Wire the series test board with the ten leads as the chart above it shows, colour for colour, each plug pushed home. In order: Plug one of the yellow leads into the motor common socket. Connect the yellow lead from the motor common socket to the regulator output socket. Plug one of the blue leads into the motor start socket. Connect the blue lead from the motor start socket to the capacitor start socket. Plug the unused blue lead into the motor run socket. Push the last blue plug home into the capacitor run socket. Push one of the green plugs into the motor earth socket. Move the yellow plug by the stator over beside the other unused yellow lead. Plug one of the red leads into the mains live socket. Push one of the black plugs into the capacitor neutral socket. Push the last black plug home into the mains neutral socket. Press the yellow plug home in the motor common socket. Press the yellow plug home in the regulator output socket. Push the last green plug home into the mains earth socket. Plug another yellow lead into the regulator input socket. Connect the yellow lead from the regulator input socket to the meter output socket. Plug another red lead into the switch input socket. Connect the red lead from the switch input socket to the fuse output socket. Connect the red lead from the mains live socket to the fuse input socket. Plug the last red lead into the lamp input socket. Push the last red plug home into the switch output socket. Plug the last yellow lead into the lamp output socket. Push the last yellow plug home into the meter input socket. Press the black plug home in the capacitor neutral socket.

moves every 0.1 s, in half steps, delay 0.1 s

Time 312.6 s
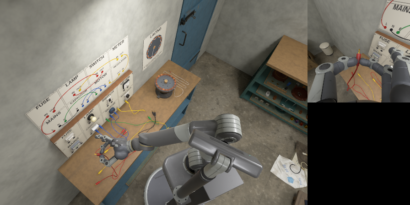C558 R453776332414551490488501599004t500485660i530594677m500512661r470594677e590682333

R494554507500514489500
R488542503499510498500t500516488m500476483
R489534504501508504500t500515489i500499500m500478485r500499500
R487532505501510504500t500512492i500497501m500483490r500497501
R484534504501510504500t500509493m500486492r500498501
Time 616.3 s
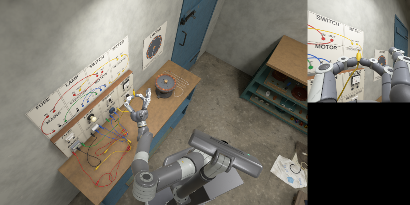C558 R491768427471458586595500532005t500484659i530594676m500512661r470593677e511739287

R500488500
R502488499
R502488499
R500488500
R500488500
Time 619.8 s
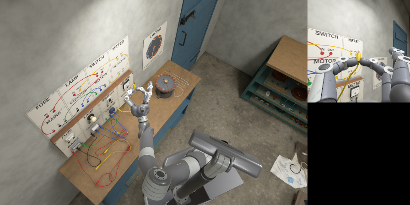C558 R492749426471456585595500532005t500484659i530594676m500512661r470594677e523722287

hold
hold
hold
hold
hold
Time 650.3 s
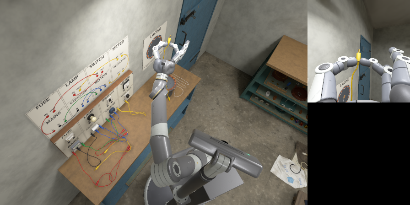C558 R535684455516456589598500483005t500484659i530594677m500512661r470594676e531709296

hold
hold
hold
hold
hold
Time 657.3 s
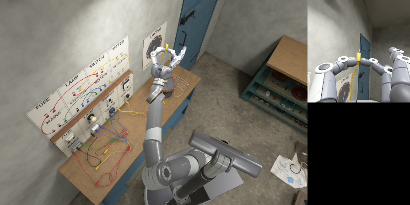C558 R533694453517456588598500481005t500484659i530594677m500512661r470594676e523717294

R475550480500506500500
R472548477500508500500t500509495m500484490
R471550475498508501500t500511494m500482488e476554477
R468550474498508501500t500512493m500480486e486544475
R468548472500508500500t500514491m500478484e489540478
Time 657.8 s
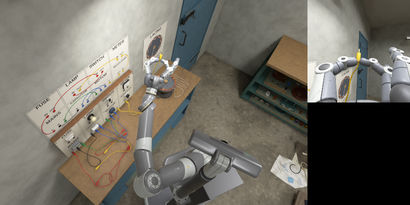C558 R525708446522456587597500475005t500484659i530594677m500512661r470594676e515732288

R468548472500506500500t500515490m500476482
R468548474500506500500t500517489m500474481
R469548476500508500500
R469548476500508500500
R472550477498506501500
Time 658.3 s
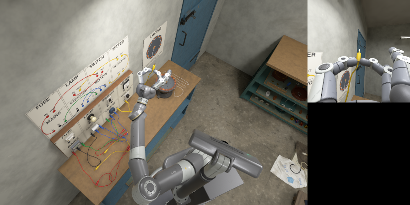C558 R516722439528456585595500469005t500484659i530594677m500512661r470594676e512742283

R477554479498506501500e497516493
R481558484500506500500e494510502
R486566491e491518504
R494572496501502502500e484538502
R504576500501502502500
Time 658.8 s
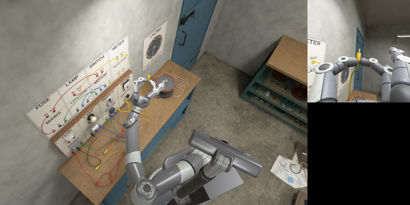C558 R511739434531456584594500465005t500484659i530594677m500512661r470594676e511748281

R516576509
R529574519
R537572524494496502500
R541570523490492502500
R541566518484486504500
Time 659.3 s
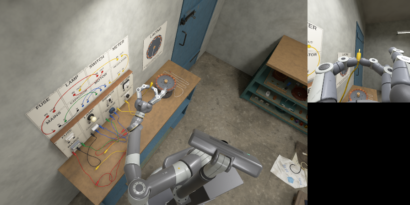C558 R517760438531458585594500466005t500484659i530594677m500512661r470594676e505763284

R536560516479482506500
R528546511471484507500
R520532507466488507500
R515522505462492508500
R512518504462494508500
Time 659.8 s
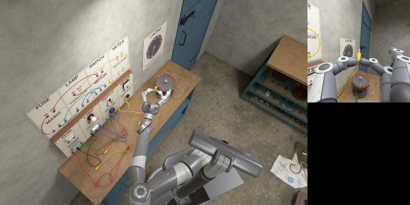C558 R525773442520481596598499479005t500484659i530594677m500512661r470594676e507764280

R510516505466494507500e533390508
R510512505470496505500e538384520
R509510505470496505500t500516489m500475482e542388524
R511512506468494506500e548392529
R511516506466492507500t500515490i500499500m500477484
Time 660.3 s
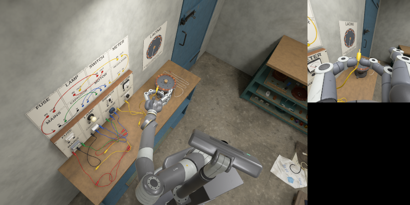C558 R527778443516513598599499484005t500484659i530594677m500512661r470594676e516735283

R509518507464492506500t500514491m500479486r500499500
R506522509465490505500
R497528510470486505500t500515490m500477485
R496534512472484506500t500516489i500501500m500475483r500501500e580396583
R494536511476482505500t500517488m500474481e579410587
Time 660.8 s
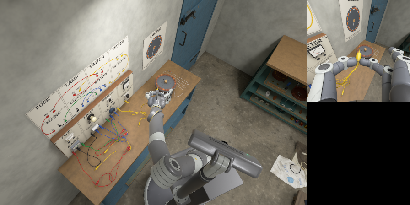C558 R528785445505543590600500495005t500484659i530593677m500512661r470593677e532708296

R488536509480482504500m500474482e580424589
R488534509483482505500e576440589
R491530510486484503500e566454580
R492528507490486502500e559466574
R491528506491486504500e553474569
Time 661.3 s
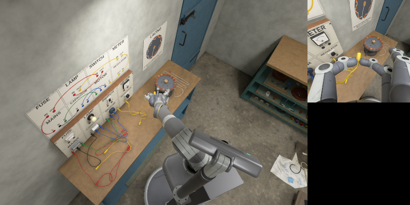C558 R525795448490557581599503510005t500484659i530594677m500512661r470594676e550690319

R491528506491486504500
R494526507493488503500
R494522507497488503500
R493520505499488503500
R493520505498490501500
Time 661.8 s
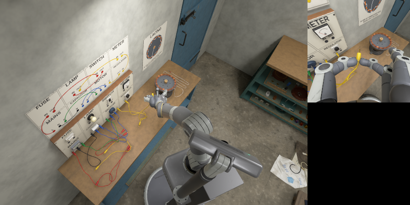C558 R523803449479561576597506522005t500484659i530594677m500512661r470594677e561685336

R493520505496490501500t500516489m500477484
R491520506497488503500t500512492i500498501m500482489r500497501
R494524507499488503500t500511493m500484491
R490536508501482502500t500512492i500499500m500482489r500499500e472514539
R485550510503476503500t500514491m500480487r500501500e454526552
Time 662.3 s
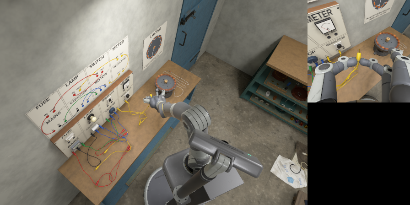C558 R520809451470561573594508532005t500484659i530593677m500512661r470592677e560686345

R483558511509476505500t500516489i500501499m500476484r500502499e447534568
R485558510514476509500t500517488m500474482
R486552508520478514500
R488546507524482517500i500501500r500501500e455564599
R488542509524482517500e479568611
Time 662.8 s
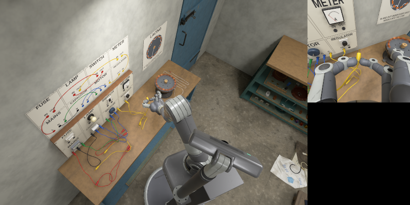C558 R515824454450549571584509553005t500484659i530594677m500512661r470594676e545697363

R492542512521482515500e490574611
R490548513514480514500e492576600
R485554512500478511500e496568579
R482558515488476509500e501558562
R481564518481474505500e502554555
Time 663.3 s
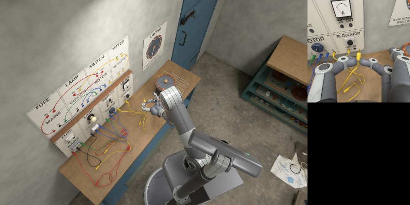C558 R510837456432535564572514568005t500484659i530594677m500512661r470594677e541716389

R478570521477476502500e503556551
R472572526478480504500e497562546
R462568530479484506500e492564540
R453554538486492503500
R448538542492496501500
